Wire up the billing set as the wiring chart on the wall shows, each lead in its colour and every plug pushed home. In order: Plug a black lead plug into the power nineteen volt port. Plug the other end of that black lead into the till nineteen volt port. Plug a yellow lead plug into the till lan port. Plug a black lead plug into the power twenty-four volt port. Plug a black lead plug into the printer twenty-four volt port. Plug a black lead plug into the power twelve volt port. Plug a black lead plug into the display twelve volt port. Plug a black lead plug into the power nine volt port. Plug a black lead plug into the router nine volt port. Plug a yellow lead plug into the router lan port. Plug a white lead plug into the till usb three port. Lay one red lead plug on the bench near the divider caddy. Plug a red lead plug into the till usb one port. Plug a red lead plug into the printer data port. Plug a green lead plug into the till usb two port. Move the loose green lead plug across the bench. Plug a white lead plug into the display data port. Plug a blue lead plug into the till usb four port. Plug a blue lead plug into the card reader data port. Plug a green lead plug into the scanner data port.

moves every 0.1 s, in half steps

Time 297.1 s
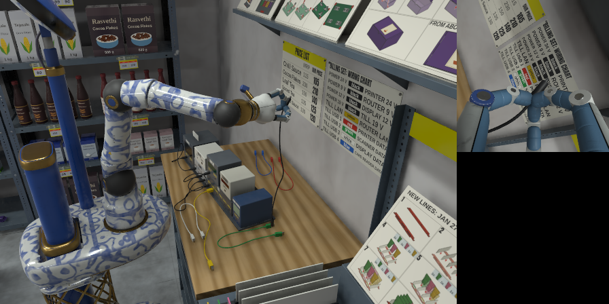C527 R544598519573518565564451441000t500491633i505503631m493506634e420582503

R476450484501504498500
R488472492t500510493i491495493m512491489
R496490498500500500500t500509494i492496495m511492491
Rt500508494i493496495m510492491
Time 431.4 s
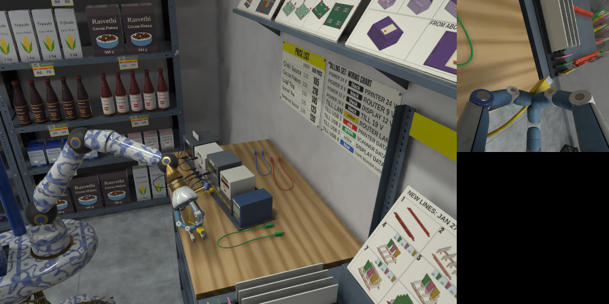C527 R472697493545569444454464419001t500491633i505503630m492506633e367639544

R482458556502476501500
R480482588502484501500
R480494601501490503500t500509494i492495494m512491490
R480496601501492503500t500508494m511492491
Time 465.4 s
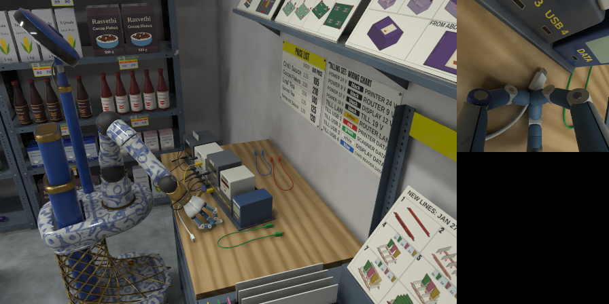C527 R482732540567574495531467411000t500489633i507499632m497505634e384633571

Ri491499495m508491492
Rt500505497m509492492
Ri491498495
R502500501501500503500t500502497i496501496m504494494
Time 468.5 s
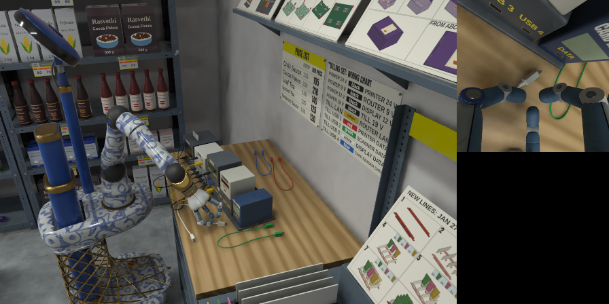C527 R484724536556583495533472410020t500482633i516509633m484509633e392631581

hold
hold
hold
R509508509500502496500
R515516516499504488500
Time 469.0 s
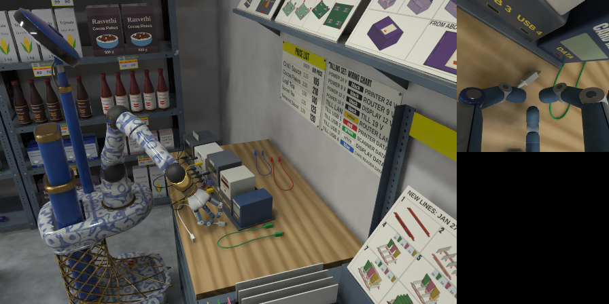C527 R485724537557582493531471409020t500482633i516509633m484509633e392631581

R513522515499506488500
R510522511500506491500
R507524508
R504520502499500497500
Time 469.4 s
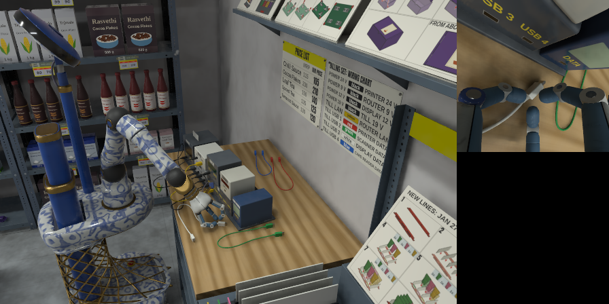C527 R487729539562578491526469408020t500482633i516509633m484509633e392632578

R500516500
R500514500
hold
hold
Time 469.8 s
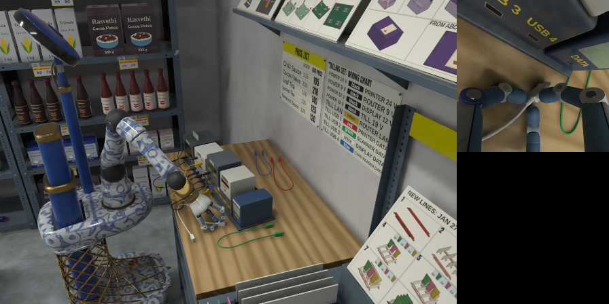C527 R487732539562578491526469409020t500482632i516509633m485509633e392633576

hold
R501502498500498496500t500505501i495497500m504497500
R499498497499498493500
R499498497498498495500t500505500m504497500
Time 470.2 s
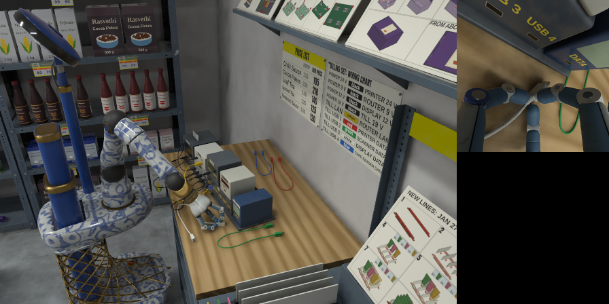C527 R487732539564576491526468409014t500486633i513507633m487508633e390633574

R498500499t500505500i500501499m504497500
R497502501t500505500i501501499m504497500
Rt500499500m504497500
Rt500500499i499499499m501499499
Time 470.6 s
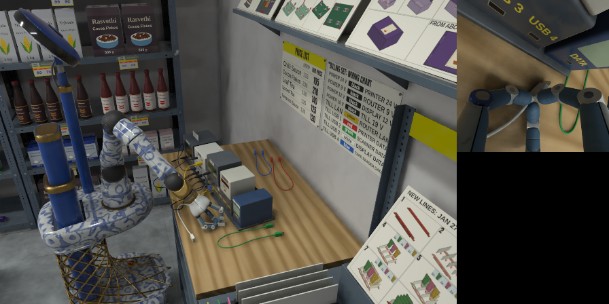C527 R487732539565576491526467409008t500490633i513508632m491505633e389633573

R500500500t500503498i496497498m504498497
Rt500506497i493496496m506497495
Rt500507496i492495495m507496494
Rt500508495i491495495m509495493
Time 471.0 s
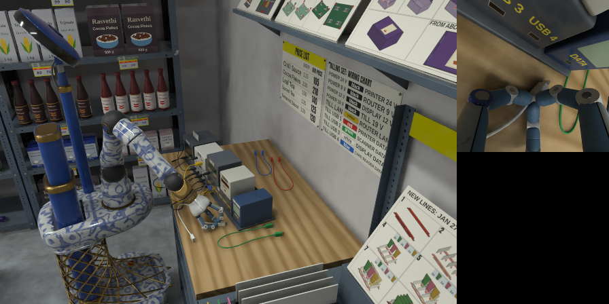C527 R487732539565576491526467409006t500490633i510506630m491506633e389633573

Rt500510493i489494493m512493489
Rm513492489
Rt500510493i493496496
Rt500507496i497498499m509493493
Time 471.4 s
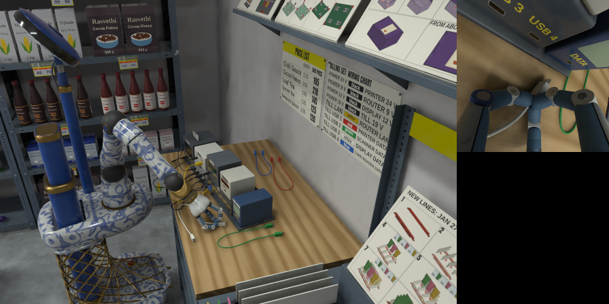C527 R487732539565576491526467409001t500491632i506504628m493507633e389633573

R500500500
hold
Rt500507495i496498498m509492492
hold
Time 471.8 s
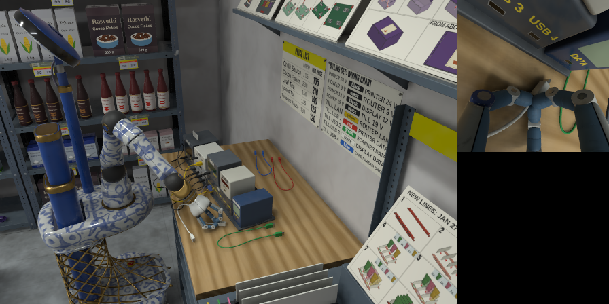C527 R487732539565576491526467409001t500492633i506504629m493507633e389633573

hold
R500494500501500503500
R498488499501500507500
R498482499501500512500
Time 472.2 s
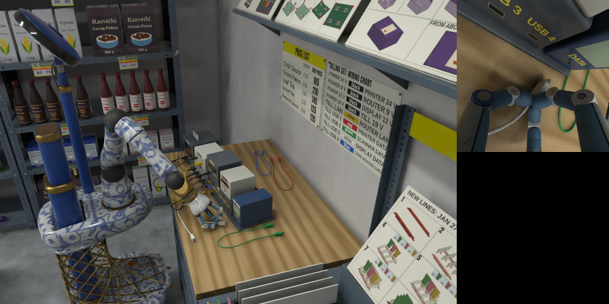C527 R487730539562578492527469409001t500492633i506504629m493507633e391633576

R497476496502502514500
R494474495503506517500
R490476493503512517500t500508494i495497497m511492491
R487486489503520517500t500509493i494496496m512491490
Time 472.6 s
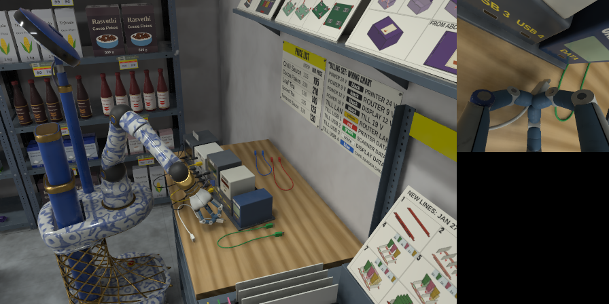C527 R485725538552585490524474407001t500492633i506504629m493507633e394631584

R488492488502528514500t500507495i496498498m509492492
R486494487501532512500t500508494i495497497m510492491
R485494486504532511500t500509493i494497496m511491490
R485494484504534511500t500508494i495497497m510492491
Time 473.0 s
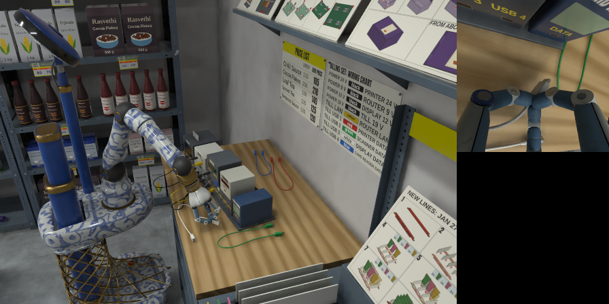C527 R481724534541589482504478403001t500492633i506503629m493507633e397631589

R484496483503534508500t500509494i494497496m511491490
R483498485499534502500t500510493i493496495m512490489
R481502484497534496500m513490489
R481506484495532493500
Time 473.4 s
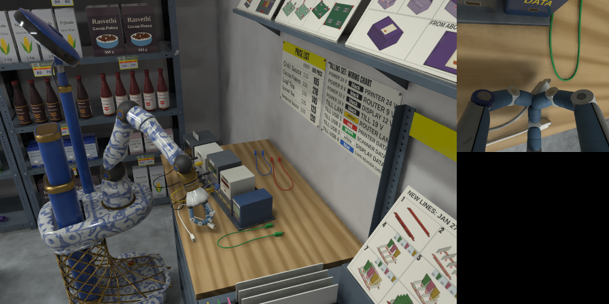C527 R477724530535589471479478405001t500492633i506503629m493507633e399630593

R482506487492530494500i492495495
R484506488492528494500m513490488
R486506489492526494500t500511492
R486508489492522494500
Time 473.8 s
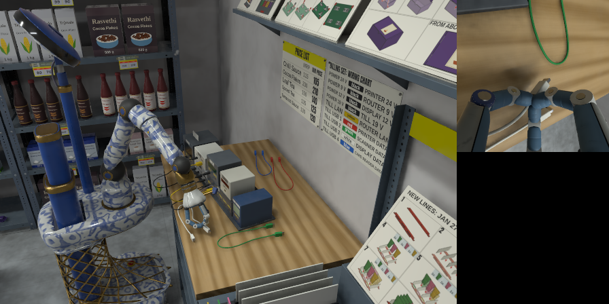C527 R474725528533586461461475412000t500492633i506503630m493507634e400630598

R489510490490518493500
R493516492487514494500t500509494i494496496m512491490
R496520498487508494500t500508495i495497497m510492492
R499518502488502492500t500509494i495497496m511491491
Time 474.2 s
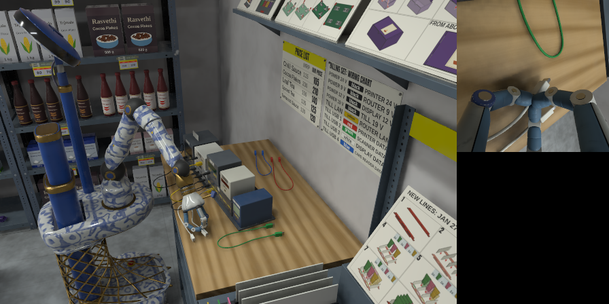C527 R472728526533581451451470418000t500492633i506503630m493507634e403631603

R500516500490500493500m510491491
R498512499491500496500i495497496
R498510499493500497500
hold
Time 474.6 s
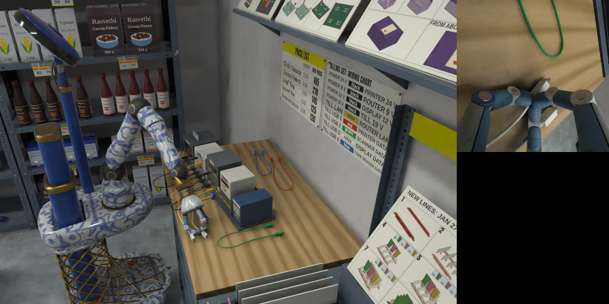C527 R472731526537576446449467420000t500492634i506503630m493507634e406633607

hold
R500500500
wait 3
Rt500507495i496498497m508492492
Rt500499497i503502500m501497495
Rt500490500i510506502m492502498
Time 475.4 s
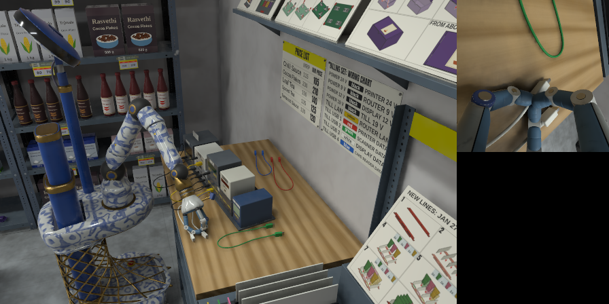C527 R472731526537575446449467420001t500492634i506503630m493507634e407633608

Rt500487500i512507503m489504499
Rt500488500i512507503m489505500
Rt500495500i506503502m494503501
hold
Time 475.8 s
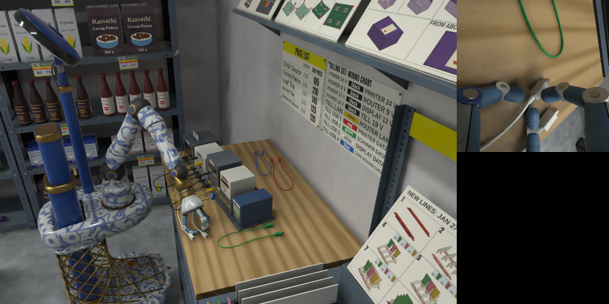C527 R472731526537575446449467420025t500479633i518510632m483510632e407633608

hold
R500498500
R500496500t500499500
R500488500
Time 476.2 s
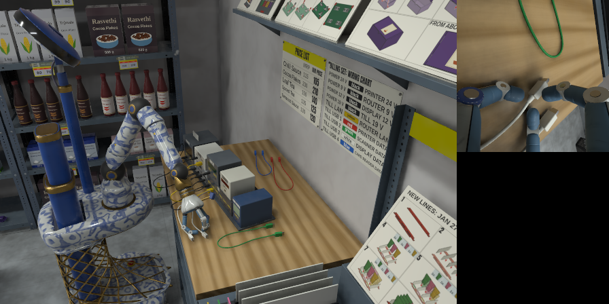C527 R472731526537576446449467420027t500479633i519511633m482511633e406633608

R500478500
R500470500
R500462500t500501500i499500499
R500466500
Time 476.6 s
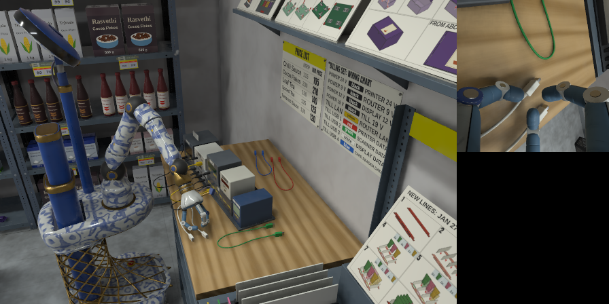C527 R472724526537575446449467420027t500478633i519511633m482511633e402631608

R502482501
hold
hold
R498500499
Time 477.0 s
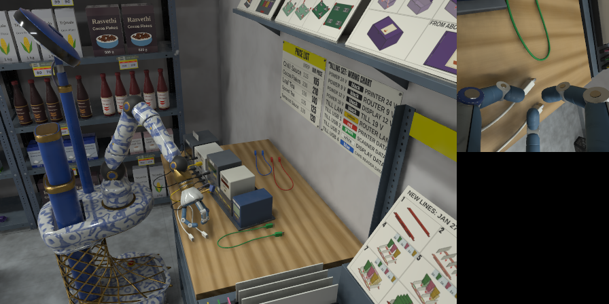C527 R472722526537575446449467420026t500479633i518511632m482511633e401630609

R499500497507504499500
R498498495520510501500
R499496493530514501500
R501494494532514502500
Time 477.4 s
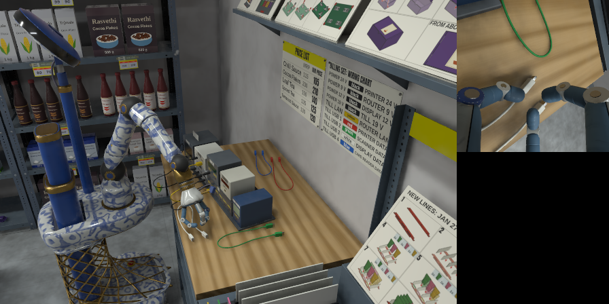C527 R472722525532584455443480421026t500479633i518511632m482511633e400630603

R502494492533512500500
R500496491536512499500
R498496490536512499500
R499496493534510499500
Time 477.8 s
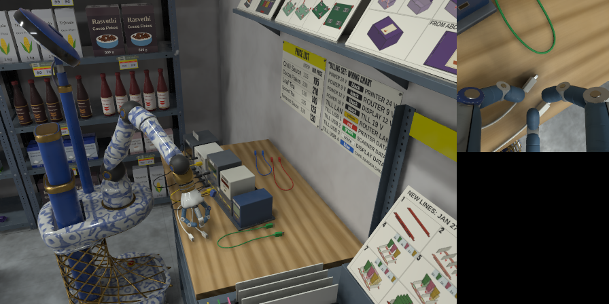C527 R471722524528593475435500424026t500479633i518511632m482511633e401631594

R500496491534508499500
R498496490535508497500
R498498490535506497500
R498498490536506495500
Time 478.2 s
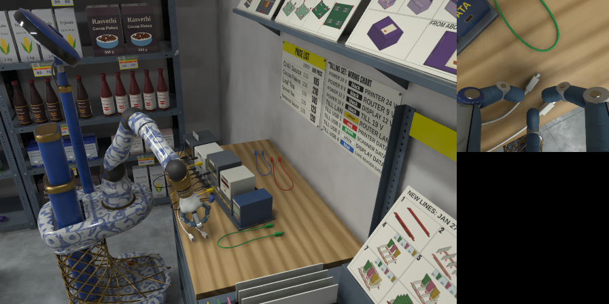C527 R471721523529596495432517429026t500479633i518511632m482511633e404635586

R498498490536506495500
R496498489534504494500
R498498490530502492500
R497498492526502492500
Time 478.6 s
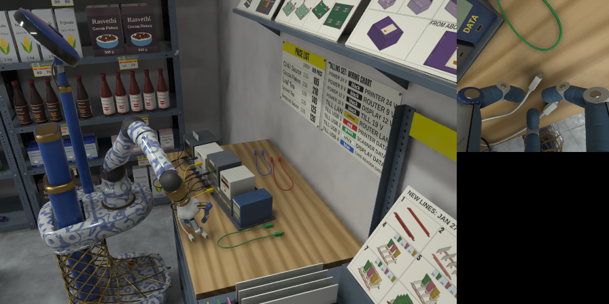C527 R471720521534592518430537439026t500479633i518511632m482511633e406640575

R498500495522500495500
R498500495517500497500
R499500497511500496500
hold
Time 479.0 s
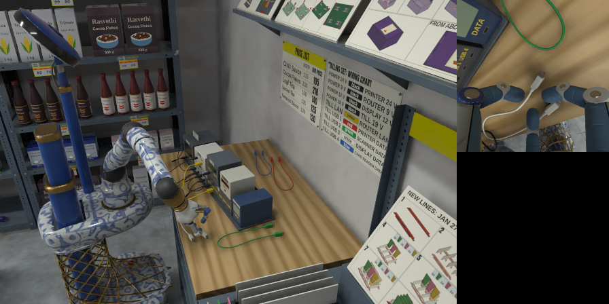C527 R471720521537588530432547444026t500479633i518511632m482511633e407644570

hold
hold
hold
Rt500512504i492495502m508496502
hold
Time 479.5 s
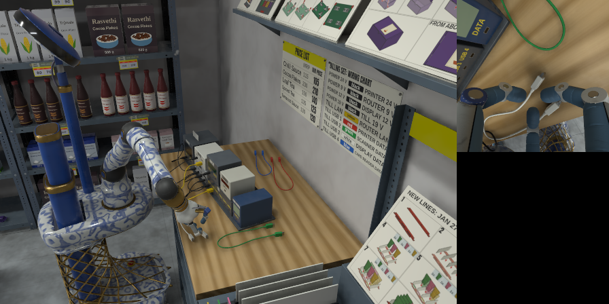C527 R471720521537588530432547444018t500485635i515509634m485509634e407644569

Rt500513502i492495502m508495502
Rt500507501i492495501m508495501
Rt500504502i492495501m508495501
Rt500501502i492495501m508495501
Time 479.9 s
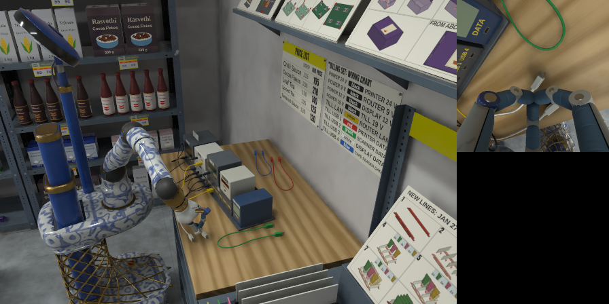C527 R471720521537588530432547444000t500493638i507504637m493504637e407644569

Rt500500502i492495500m508495500
Rt500500501i493496500m507496500
Ri495498501m505498501
Rt500501500i496499502m504499502
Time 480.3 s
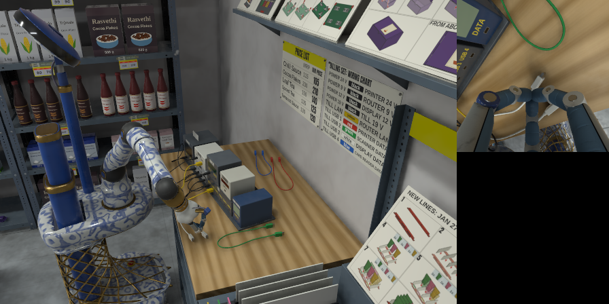C527 R471720521537588530432547444000t500491642i507502642m493503642e407644569

Rt500501501i497500503m502500503
Rt500500502i499501503m501501503
R501502498t500498503i500501503m500501503
R499516497t500497503
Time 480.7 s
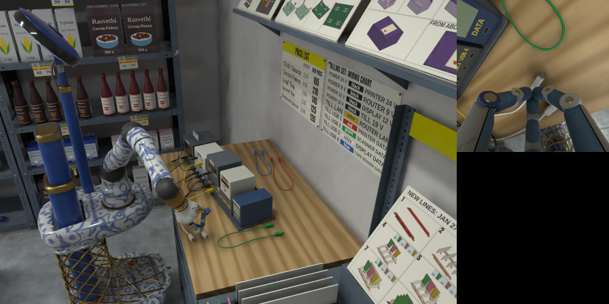C527 R471721520537588530432547444002t500489645i507504646m492504646e407644569

R497530496500502500500
R499530497t500498501
R500524500
R505516504
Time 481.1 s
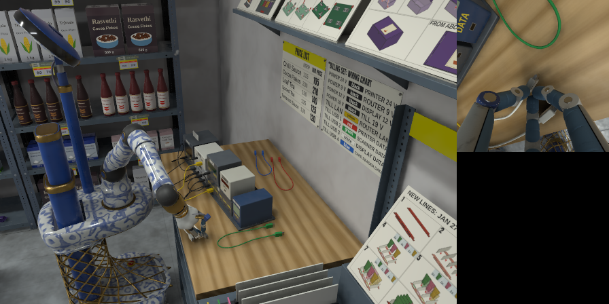C527 R471727520537588530431547445004t500487646i507504647m492504647e408645568

R506508505
R505506504
R504506502
hold
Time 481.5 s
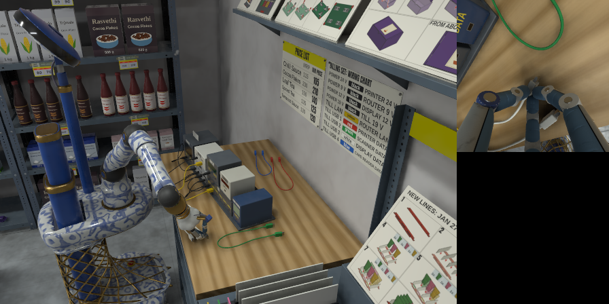C527 R472728521537588529431547445004t500486646i507504647m492504647e409646568

hold
hold
R499502502
R501504503
hold
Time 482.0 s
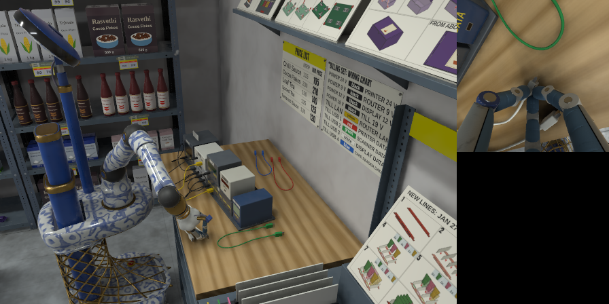C527 R472729521537588529431547445004t500486646i507504647m493504647e409646568

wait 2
R502502501t500501501
R502504501
R502504501
Rm501499499
hold
Rt500500499m502499498
R503504504498500504500
R505500504489500513500t500499498m502499498
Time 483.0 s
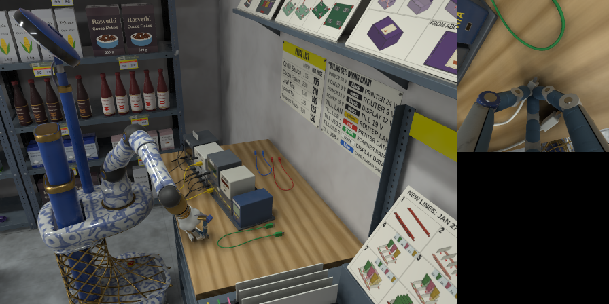C527 R472729521537588529431547445004t500487646i507504647m493504646e409646568

R508496506482500524500m501499500
R511494510477500529500
R511494510474500530500t500500501m500500501
R512496508474500532500t500501503
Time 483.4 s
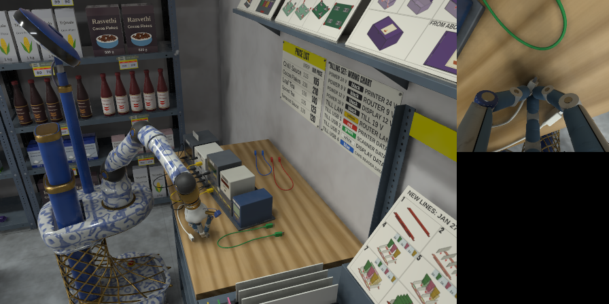C527 R473728523515598512424520439004t500486645i508504647m493504647e414646576

R512498508474500530500
R512500508474500530500t500501503
R511502510475500533500m501499499
R511506510475502533500t500498501
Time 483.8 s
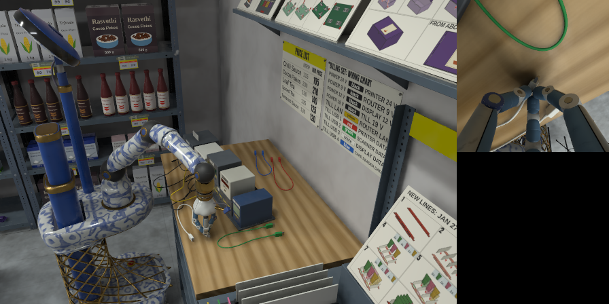C527 R475727524493600495422491438003t500489648i507505647m493505647e422649584

R510508507477502529500t500496500i499499499m501498499
R508506506483500521500t500494498
R506506505489500513500t500493497i498498498m501497498
R506504505i499499499
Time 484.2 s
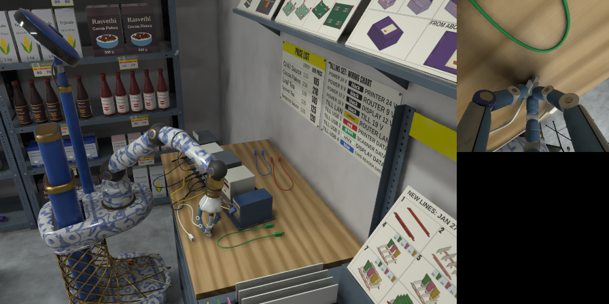C527 R477727525480597484424475440006t500482645i507503646m493503646e429654588

R508500506t500500498i499500500m501498499
R506502505t500504501m501500500
R505504504501500498500t500504502i500501501m500501501
R502506501510500489500t500503502m500502501
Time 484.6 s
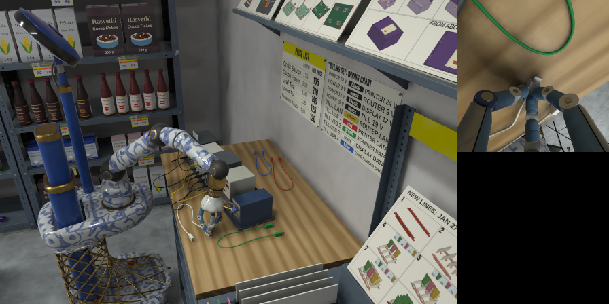C527 R478728526480597484424475440005t500485646i507504646m493503646e429655589

R500506500518500480500t500502501i500501500
R499504497527500486500m501501500
R502504496533500496500i501499500m502501500
R502504496523502498500i501497500m501500500
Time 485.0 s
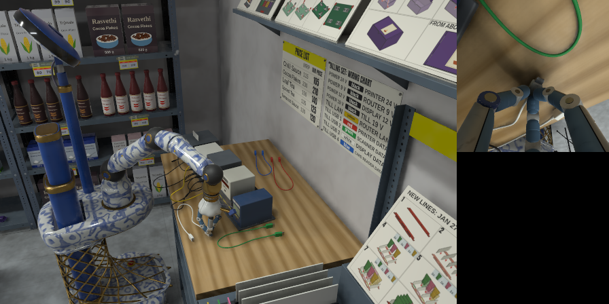C527 R478728526489599504422494437004t500486647i506505646m492505647e427655581

Ri502495501
Ri503495502
R500504500502500501500i503496502
Ri504498503
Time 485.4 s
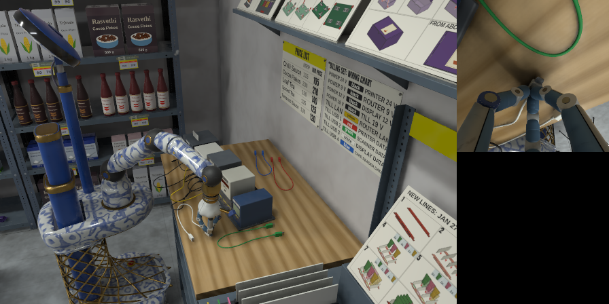C527 R478728526490599506422495438003t500486647i506501646m492505647e427656579

Ri505501503
R501506503t500499497i510508495m495503493
R500514504503500495500t500494489i515512480m487507488
R498520508503500490500t500492488i520515479
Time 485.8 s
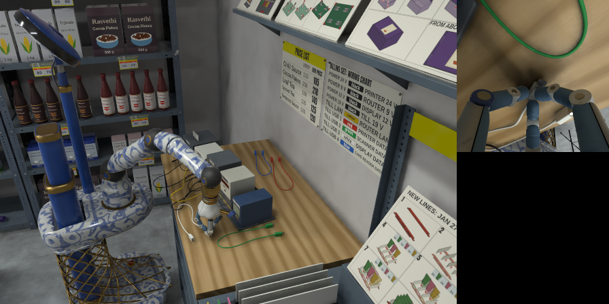C527 R478730526492599507422498438016t500484640i514507634m486508638e426655579

R498514508500500491500t500493491i513509489m492505492
R498510508496500494500i504502502
R499506506495500496500i497498506
R500502504494500495500t500500499
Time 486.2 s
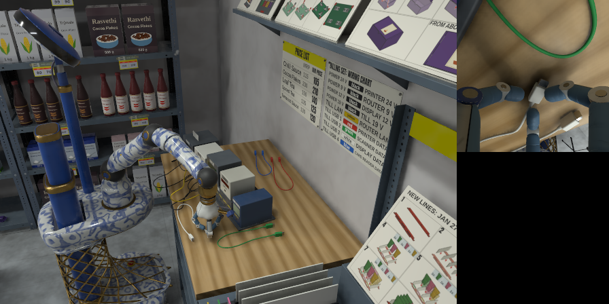C527 R478732528497600504422500438029t500478634i521512631m481511633e424652582

R501502503492500494500t500500499i496498502
R500502504494498495500t500500499
R498502504495492497500
R497502501496484498500i499499502
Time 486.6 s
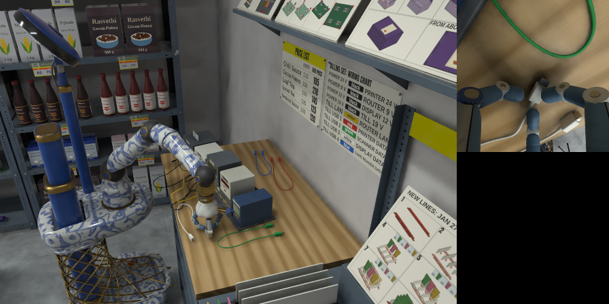C527 R478732528500600499425500434027t500478633i518511632m481511633e422649585

R497502501499480497500i500500502
R496502498498480499500
R496502498496480498500
R496504500495480496500i502501502
